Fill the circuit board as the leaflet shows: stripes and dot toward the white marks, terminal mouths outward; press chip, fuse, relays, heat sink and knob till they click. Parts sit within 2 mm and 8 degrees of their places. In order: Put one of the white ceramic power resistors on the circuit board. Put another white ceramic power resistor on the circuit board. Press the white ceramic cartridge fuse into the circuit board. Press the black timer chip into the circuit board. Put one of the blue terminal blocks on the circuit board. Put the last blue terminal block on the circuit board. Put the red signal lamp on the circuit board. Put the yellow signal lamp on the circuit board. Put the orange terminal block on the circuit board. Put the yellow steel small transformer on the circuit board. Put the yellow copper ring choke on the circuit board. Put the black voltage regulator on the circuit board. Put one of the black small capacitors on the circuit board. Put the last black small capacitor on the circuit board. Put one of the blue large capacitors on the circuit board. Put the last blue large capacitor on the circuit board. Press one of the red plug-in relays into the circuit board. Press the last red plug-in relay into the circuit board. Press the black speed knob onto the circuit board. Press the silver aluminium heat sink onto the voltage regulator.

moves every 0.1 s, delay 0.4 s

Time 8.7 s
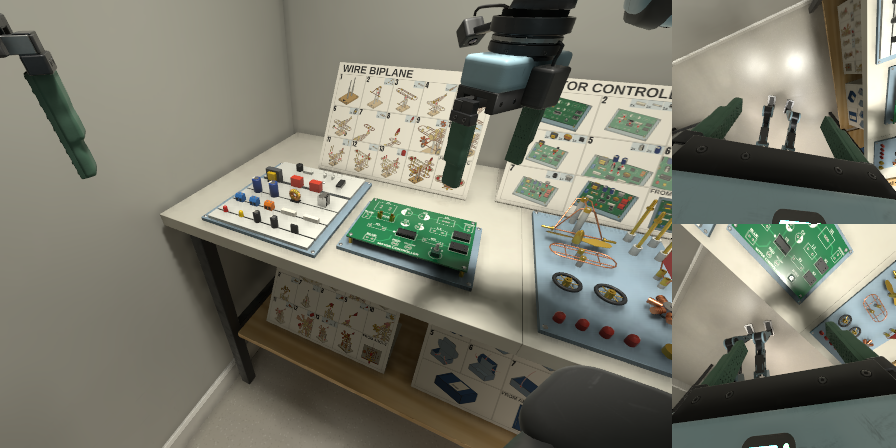C536 R547543335500600500586500551110e610496294 L437527296500600500586500551110e406495230 E469536

hold
B501500497
B502501488
B504501476
B506501463
B507502452
B509503443
B510503436
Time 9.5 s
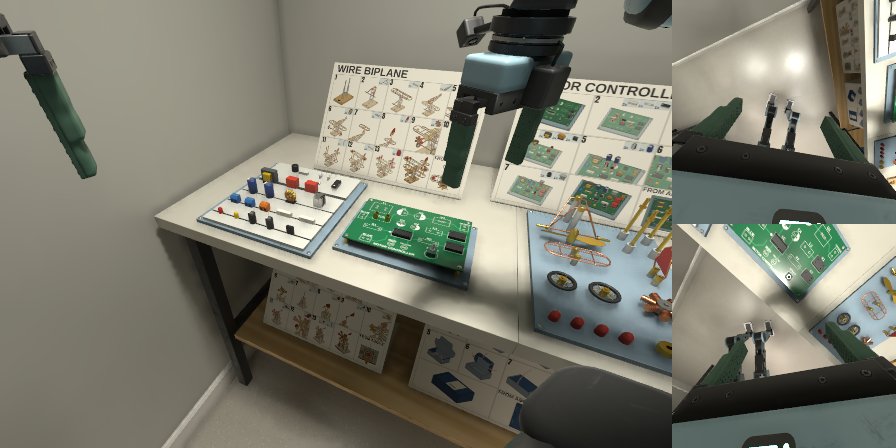C536 R547543335500600500586500551110e611496294 L437527296500600500586500551110e406495230 E469536

B511503430
B512503425
B513503423
B513503423
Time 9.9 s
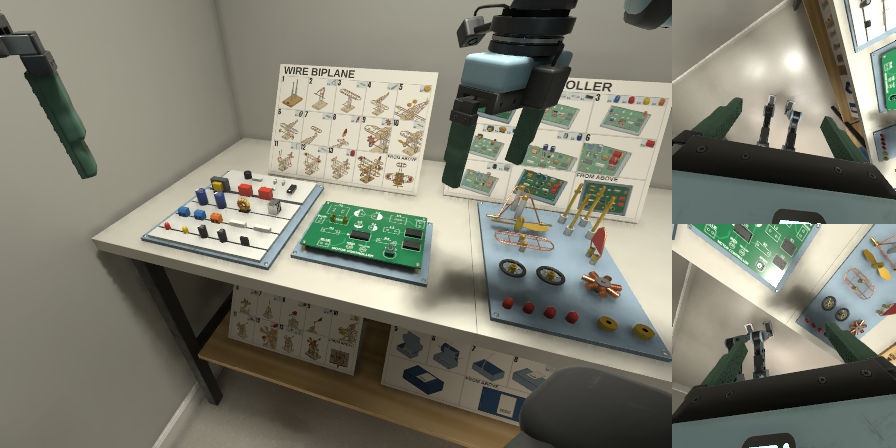C536 R547543335500600500586500551110e611497294 L437527296500600500586500551110e406495230 E469536

B512502425
B511502429
B510502435
B509503443
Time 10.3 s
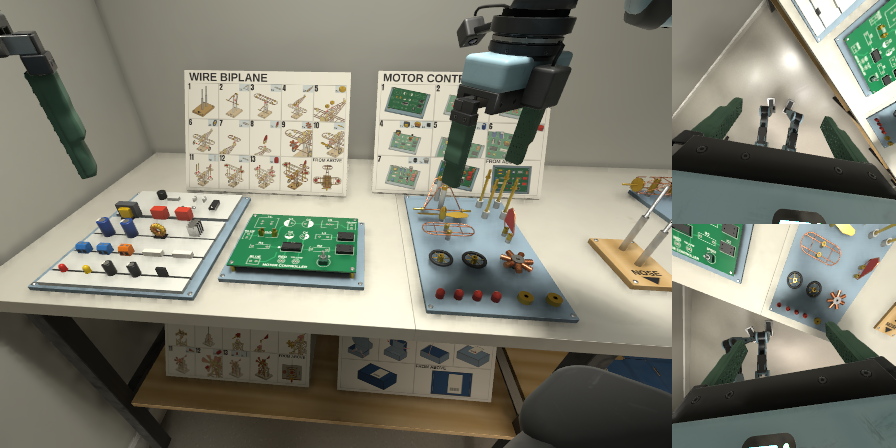C536 R547543335500600500586500551110e611497294 L437527296500600500586500551110e406495230 E469536

B508502452
B506502463
B504501474
B502501486
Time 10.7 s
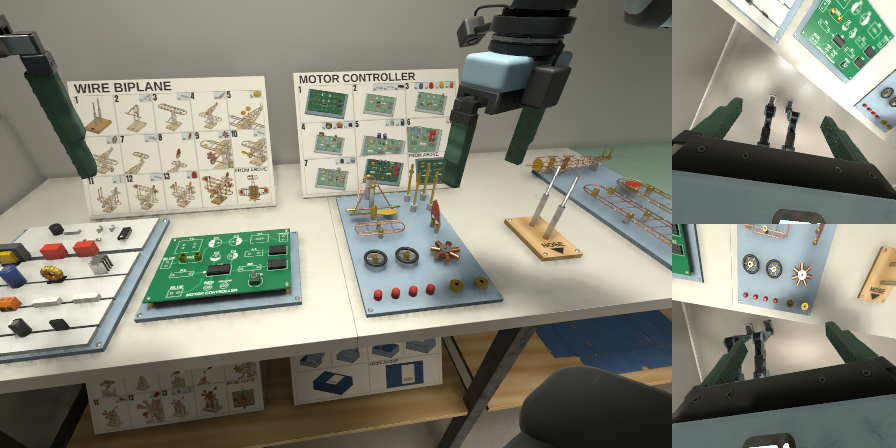C536 R547543335500600500586500551110e610497294 L437527296500600499586501551110e406495230 E469536

B504501492
B514502487
B529504472
B543506458
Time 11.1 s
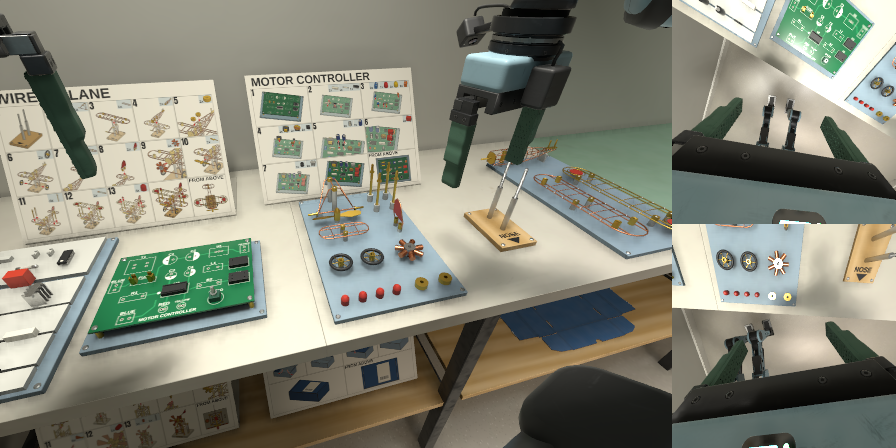C536 R547543335500600500586500551110e610497294 L437527296500600500586501551110e406495230 E469536

B552507449
B557508444
B557507444
B551507449
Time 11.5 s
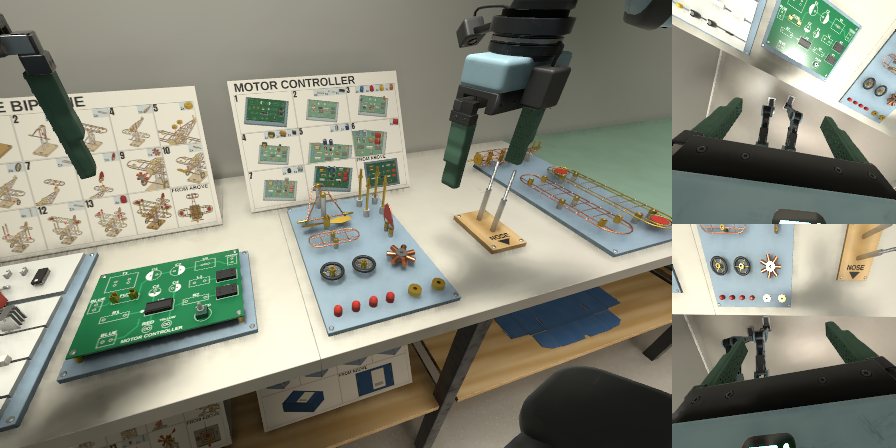C536 R547543335500600500586500551110e610497294 L437527296500600500586500551110e405496230 E469536

B542506458
B529504470
B514502485
hold
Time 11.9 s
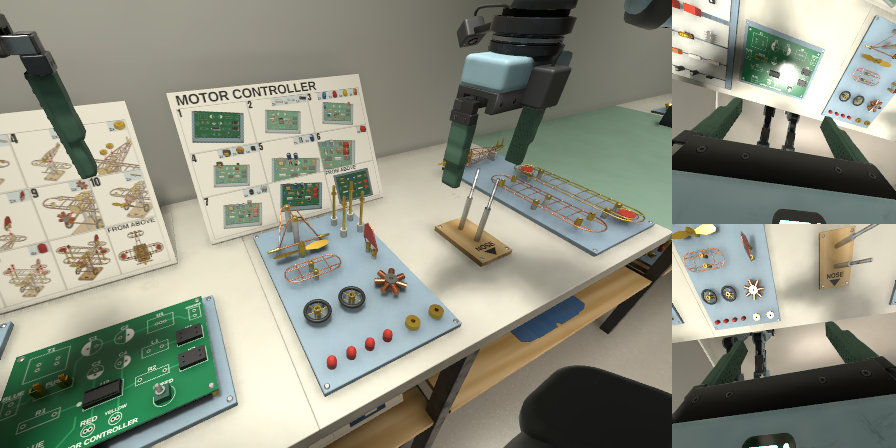C536 R547543335500600500586500551110e611496293 L437527296500600499586500551110e406495229 E469536

hold
hold
hold
hold
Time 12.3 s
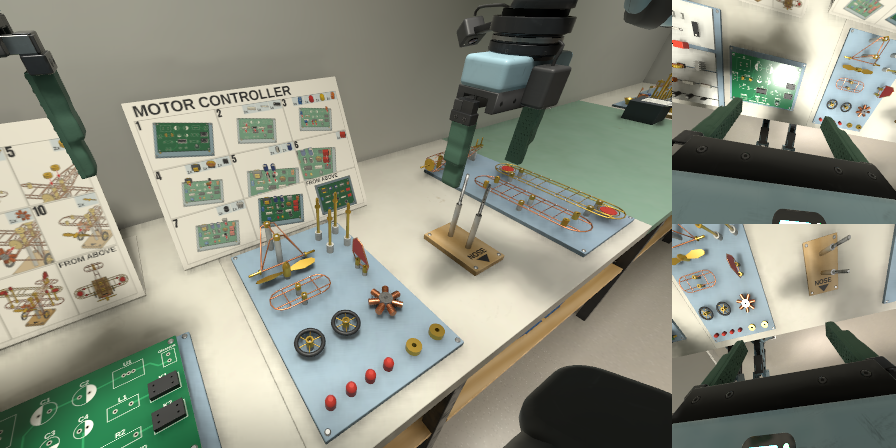C536 R547543335500600499586500551110e611496293 L437527296500600499586500551110e406495229 E469536

hold
hold
R500499500 L500499500
R500494500e500493498 L500494500e497505505
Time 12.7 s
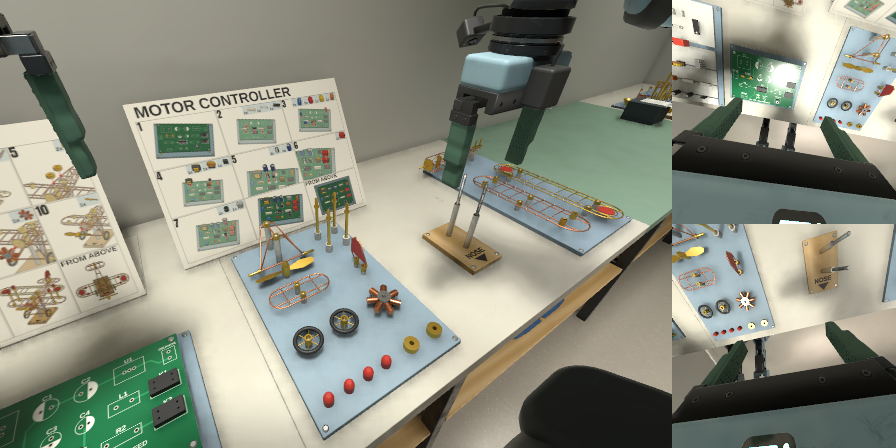C536 R547543335500600500586500551110e611496294 L437527296500600500586500551110e406495230 E469536

R500486499e500484496 L501485499e495505509
R500478499501500500500e500477495 L500478499e497499509
R500473500e499474495 L500473499501500501500e501493508
R500472500e498474495 L500473500e503490507
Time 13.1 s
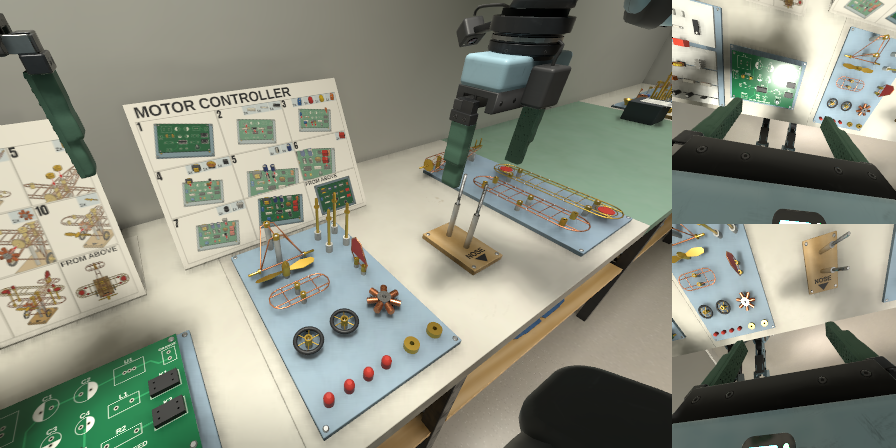C536 R547542335500600500586500551110e610496294 L437526296500600500586500551110e405497231 E469536

R500477499500500500500e499476496 L500477500e504487504
R500481500e500478497 L500480500e503485501
R500481500e500478497 L500481500e503482500
R500480500e499477497 L500481500e503481499
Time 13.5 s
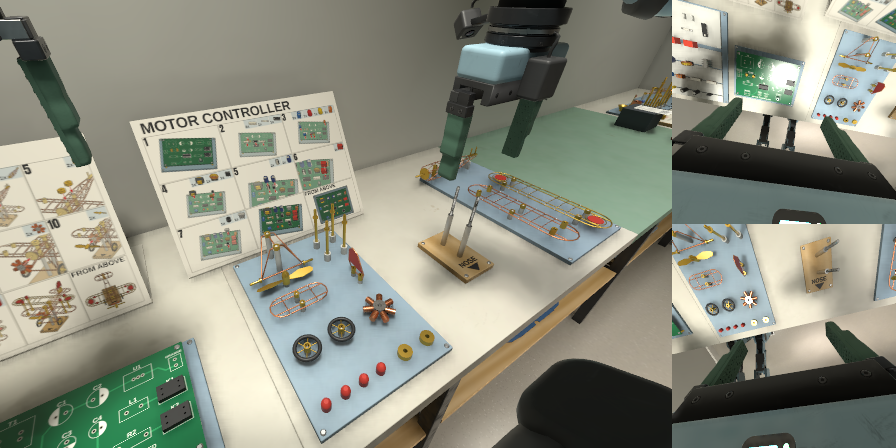C536 R546540337500600501586499551110e608494294 L436524298499600501586500551110e404504237 E469536

R500481500e499477498 L500481500e504481498
R500486501e499478499 L500486501e502483498
R499495502499500500500e499483501 L499495502499500499500e500489499
Re499493501 L499502502
